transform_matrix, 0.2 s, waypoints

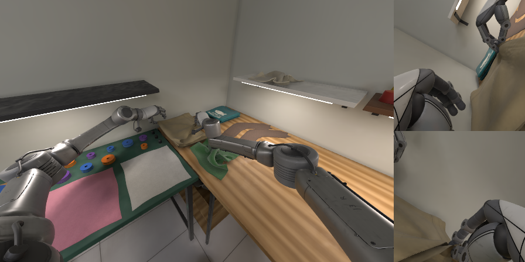R 848 207 74, 54 29 -79, 69 38 61, 0, tips 19 53 131, 27 62 137, 5 50 131, -11 53 132. L 787 439 106, 64 4 -77, -63 60 -49, 45, tips 13 -20 134, 25 -81 135, 7 -81 136, -11 -82 131. Base. Head 15 33. Camera 142 26 497, 81 22 -55, 26 -97 0
right matrix: -0.480 0.694 0.536 0.848 0.877 0.380 0.293 0.207 0.000 0.611 -0.792 0.074; gripper: 0.000; thumb: 0.019 0.053 0.131; index: 0.027 0.062 0.137; middle: 0.005 0.050 0.131; ring: -0.011 0.053 0.132
left matrix: -0.444 -0.632 0.635 0.787 -0.797 0.603 0.044 0.439 -0.411 -0.486 -0.771 0.106; gripper: 0.045; thumb: 0.013 -0.020 0.134; index: 0.025 -0.081 0.135; middle: 0.007 -0.081 0.136; ring: -0.011 -0.082 0.131
base: 0.000 0.000 0.000
head: 0.261 0.575

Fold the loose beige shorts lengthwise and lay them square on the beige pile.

right matrix: -0.480 0.695 0.536 0.847 0.877 0.380 0.293 0.204 0.000 0.611 -0.792 0.073; thumb: 0.023 0.084 0.112; index: 0.019 0.032 0.122; middle: 0.005 0.047 0.129
left matrix: -0.444 -0.632 0.635 0.787 -0.796 0.603 0.044 0.439 -0.411 -0.486 -0.771 0.106; thumb: 0.014 -0.020 0.134; index: 0.024 -0.082 0.135; middle: 0.007 -0.082 0.135; ring: -0.011 -0.081 0.131
